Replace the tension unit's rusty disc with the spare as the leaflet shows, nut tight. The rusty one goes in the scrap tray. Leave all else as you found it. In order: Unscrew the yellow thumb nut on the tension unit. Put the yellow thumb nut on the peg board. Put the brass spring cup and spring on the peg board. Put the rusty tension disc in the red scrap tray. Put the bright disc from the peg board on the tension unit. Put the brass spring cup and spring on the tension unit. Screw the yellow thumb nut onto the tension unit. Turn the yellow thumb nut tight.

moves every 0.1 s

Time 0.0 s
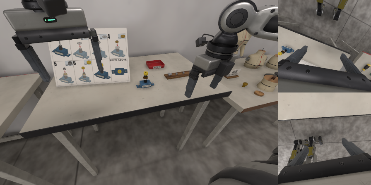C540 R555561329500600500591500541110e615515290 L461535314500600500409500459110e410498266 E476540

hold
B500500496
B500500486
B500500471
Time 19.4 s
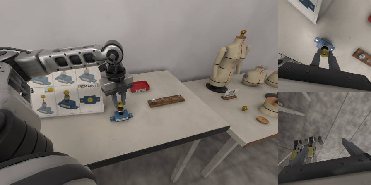C536 R613564228500600500579500439110e607517157 L482578340500600500577500563023e412530324 E538536

L500500500500449500500
L500500500500448500500
L500500500500460500500
L500500500500481500500
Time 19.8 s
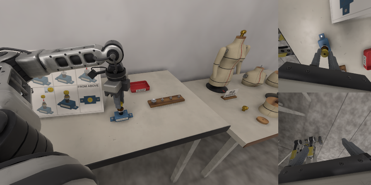C536 R613563228500600500579500439110e607517157 L482578340500600500524500597023e412531324 E538536

hold
hold
L500500500500500500510
L500500500500500500508
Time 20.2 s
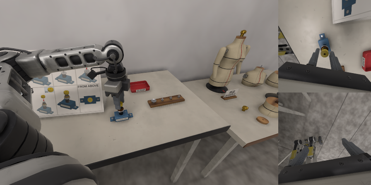C536 R613563228500600500579500439110e607517157 L482578340500600500522500598033e412531324 E538536

hold
hold
L500500500500504500500
L500500500500522500500
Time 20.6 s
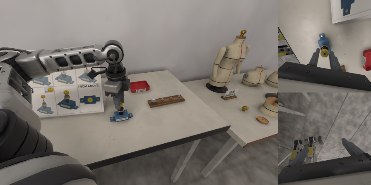C536 R613563228500600500579500439110e607517157 L482578340500600500529500596031e412531324 E538536

L500500500500541500500
L500500500500550500500
L500500500500552500500
L500500500500552500500
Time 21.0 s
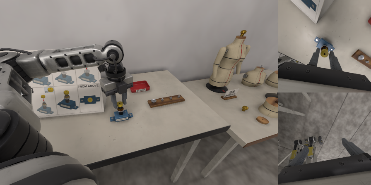C536 R613563228500600500579500439110e607517157 L482578340500600500581500559031e412531324 E538536

L500500500500551500500
L500500500500551500500
L500500500499551500500
L500500500499552500500
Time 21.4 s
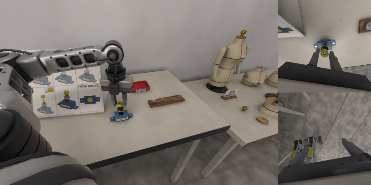C536 R613563228500600500579500439110e607517157 L482578340500600500597500475031e412531324 E538536

L500500500500552500500
Re500500500 L500500500500551500500e500497500
L500500500500551500500
L500500501500552500500
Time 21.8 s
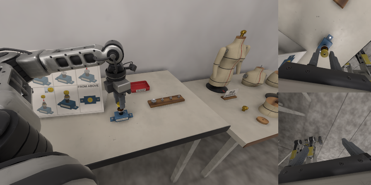C536 R613564228500600500579500439110e607517157 L482578340500600500551500414031e412531324 E538536

L500500500499552500500
L500500500499551500500
L500500500500551500500
L500500500500552500500
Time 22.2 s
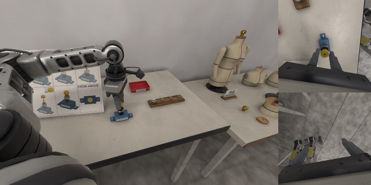C536 R613564228500600500579500439110e607517157 L482578340500600500475500403031e412531324 E538536

L500500500500552500500
L500500500499551500500
L500500500499551500500
Re500500501 L500500500500552500500e500497500
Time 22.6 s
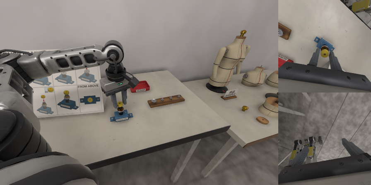C536 R613564228500600500579500439110e607517157 L482578340500600500414500449031e412532324 E538536

L500500500500552500500
L500499500499551500500
L500500500499551500500
L500500500500551500500
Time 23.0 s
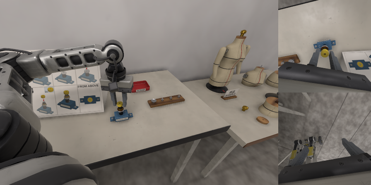C536 R613563228500600500579500439110e607517157 L482578340500600500403500525031e412531324 E538536

L500500500500551500500
L500500500500552500500
L500500500500548500500
L500500500500530500500
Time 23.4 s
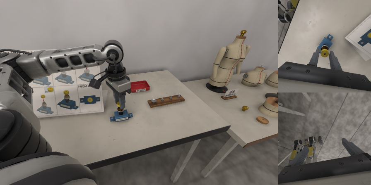C536 R613563228500600500579500439110e607517157 L482578340500600500444500583031e412531324 E538536

hold
hold
L500500500500500500468
hold
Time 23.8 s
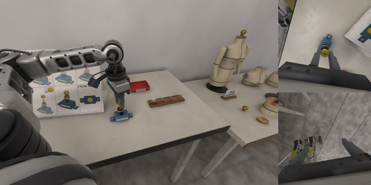C536 R613563228500600500579500439110e607517157 L482578340500600500447500585024e412532324 E538536

hold
hold
L500500500500496500500
L500500500500478500500
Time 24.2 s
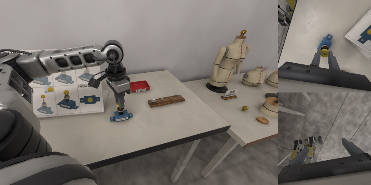C536 R613563228500600500579500439110e607517157 L482578340500600500441500581023e412532324 E538536

L500500500500459500500
Re500500500 L500500500500450500500e500496500
L500500500500449500500
L500500500500449500500
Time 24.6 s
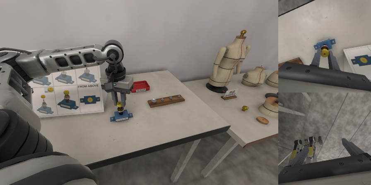C536 R613563228500600500579500439110e607517157 L482578340500600500402500520023e412531324 E538536

L500500500500448500500
L500500500501448500500
L500500500501449500500
L500500500500449500500
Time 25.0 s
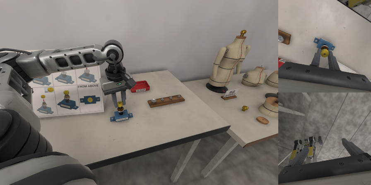C536 R613563228500600500579500439110e607517157 L482578340500600500417500445023e412531324 E538536

L500500500500448500500
L501500500500448500500
L501500500501448500500
L501500500501449500500
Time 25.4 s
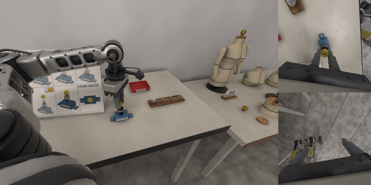C536 R613563228500600500579500439110e607517157 L482578340500600500471500404023e412531324 E538536

L501500500501449500500
L501500500501448500500e501497499
L501500500501448500500
L501500500501449500500
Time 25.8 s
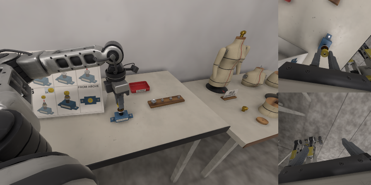C536 R613564228500600500579500439110e607518157 L482579340500600500556500417023e412532324 E538536

L501500501501449500500
L501500501501449501500
L501500501501448501500
L500500501501448501500
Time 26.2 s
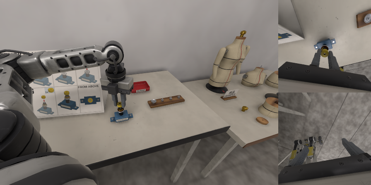C536 R613564228500600500579500439110e607518157 L482578340500600499596500471023e412532324 E538536

L500500501501449500500
L500500501501449501500
Re499500500 L500500501501448501500e501497501
L500500501501448501500
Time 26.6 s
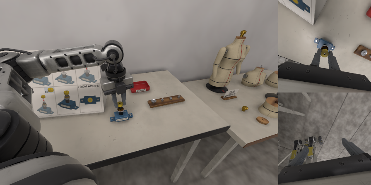C536 R613564228500600500579500439110e607517157 L482578340500600500583500555023e412531324 E538536

L500500501501448501500
L500500501501448500500
L500500501501452500500
L500500500501471500500
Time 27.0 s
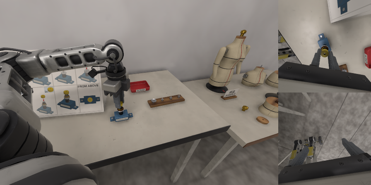C536 R613563228500600500579500439110e607517157 L482577340500600500526500597023e412531324 E538536

L500500500500490500500
hold
hold
L500500500500500500510
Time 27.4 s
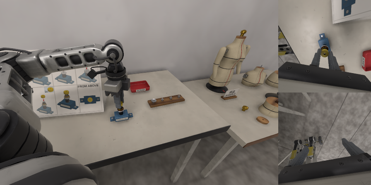C536 R613563228500600500579500439110e607517157 L482577340500600500522500597023e412531324 E538536

L500500500500500500508
hold
hold
L500500500500512500500
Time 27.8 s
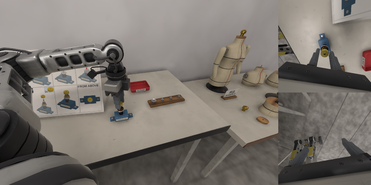C536 R613563228500600500579500439110e607517157 L482577340500600500525500597031e412531324 E538536

L500500500500533500500
L500500500500547500500
L500500500500551500500
L500500500500551500500
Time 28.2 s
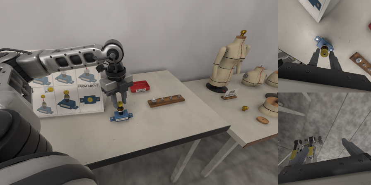C536 R613563228500600500579500439110e607517157 L482577340500600500581500559031e412531324 E538536

L500500500500551500500e500498499
L500500500500552500500
L500500500500552500500
L500501500499551500500
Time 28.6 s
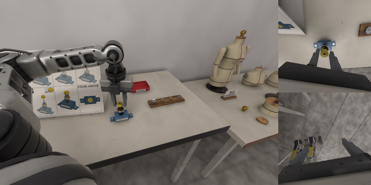C536 R613564228500600500579500439110e607517157 L482578340500600500600500494031e412531324 E538536

L500500500499551500500
L500500500500552500500
L500500500500552500500
L500500500500551500500
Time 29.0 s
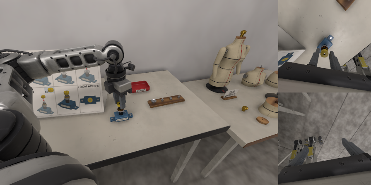C536 R613564228500600500579500439110e607517157 L482578340500600500559500419031e412532324 E538536

Re500501500 L500500500500551500500e500497500
L500500500500551500500
L500499500499551500500
L499501500499552500500
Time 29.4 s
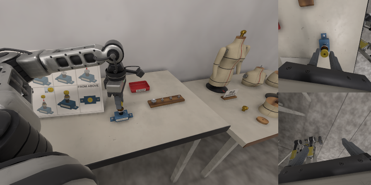C536 R613564228500600500579500439110e607517157 L482578340500600500495500400031e412531324 E538536

L500500501500552500500
L500500500500551500500
L500500500499551500500
L500500500499552500500
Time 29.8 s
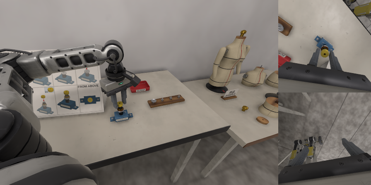C536 R613564228500600500579500439110e607517157 L482578340500600500426500433031e412531324 E538536

L500500500500552500500
L500500500500551500500
Re500500501 L500500500500551500500e500497500
L500500500499552500500
